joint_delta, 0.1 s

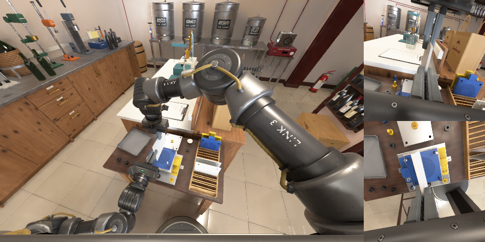R joints 105 -23 -120 67 -62 27 18, 504 119 1116, 0 0 -100, -27 -96 0, 3. L joints 10 33 -82 124 68 -14 3, 439 137 1074, 96 -26 0, -26 -96 0, 3. Torso joints 918. Base. Head 0 46. Camera 131 0 1616, 70 0 -72, 0 -100 0

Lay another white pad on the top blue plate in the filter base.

R500499500499500501500516 L500500500500500500500497 B500500500 E500500
